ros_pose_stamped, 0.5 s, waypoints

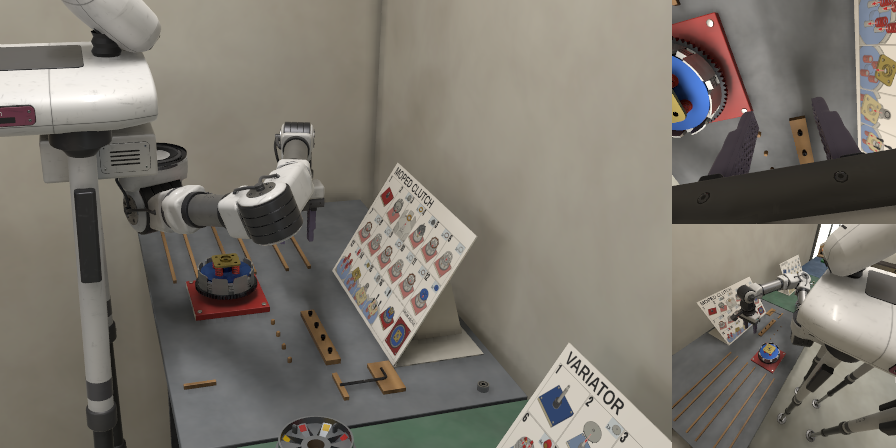R 537 27 149, 0 1 -100, 100 -1 0, 52. Base. Camera 111 -1576 903, 28 87 -40, 95 -30 3
pose: {position: {x: 0.5370, y: 0.0271, z: 0.1486}, orientation: {x: -0.711, y: -0.703, z: -0.002, w: 0.003}}
gripper: {position: 0.0520}
base: {forward: 0.0000, left: 0.0000, turn_left: 0.000}

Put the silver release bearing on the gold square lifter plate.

pose: {position: {x: 0.5782, y: -0.1709, z: 0.1535}, orientation: {x: -0.714, y: -0.700, z: -0.001, w: 0.001}}
gripper: {position: 0.0346}
base: {forward: 0.0002, left: 0.0000, turn_left: 0.000}
